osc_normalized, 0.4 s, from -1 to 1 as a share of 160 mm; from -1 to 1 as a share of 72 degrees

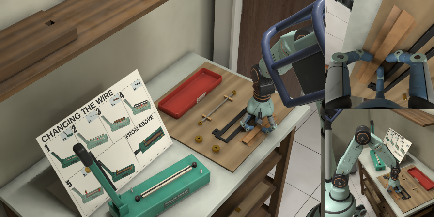R 342 -152 9, 0 1 -100, 100 0 0, 31, tips 0 -25 131, 18 12 131, -19 12 131. Base. Camera -242 953 1214, 51 -54 -67, -75 -66 -4

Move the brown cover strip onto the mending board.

[0.000, 0.000, 0.000, 0.000, 0.000, 0.000, 0.25, 0.000, -0.045, 0.010, 0.050, 0.019, 0.010, -0.055, 0.019, 0.008, 0.000, 0.000, 0.000]
